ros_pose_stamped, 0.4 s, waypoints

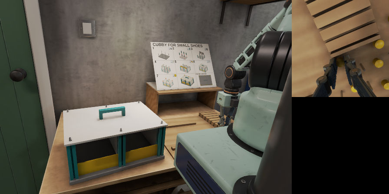R 438 -315 37, 0 0 -100, -15 -99 0, 19. Base. Camera -166 328 453, 89 -32 -33, -32 -95 4
pose: {position: {x: 0.4382, y: -0.3147, z: 0.0372}, orientation: {x: 0.997, y: -0.077, z: -0.002, w: 0.001}}
gripper: {position: 0.0186}
base: {forward: 0.0000, left: 0.0000, turn_left: 0.000}

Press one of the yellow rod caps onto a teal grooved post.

pose: {position: {x: 0.4463, y: -0.2799, z: 0.0946}, orientation: {x: 0.997, y: -0.077, z: -0.002, w: 0.002}}
gripper: {position: 0.0010}
base: {forward: 0.0000, left: -0.0001, turn_left: 0.000}
